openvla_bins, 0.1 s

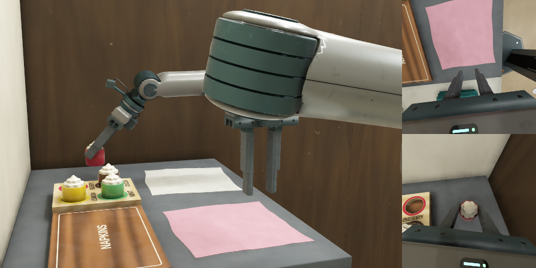R -321 53 1277, -65 75 16, 3 -18 98, 54. L 111 100 813, 0 98 18, 95 -6 32, 37. Base. Camera 368, 1 -98 -18

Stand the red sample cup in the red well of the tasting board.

127 129 110 128 116 125 92 128 128 128 128 128 128 74 128 128 128
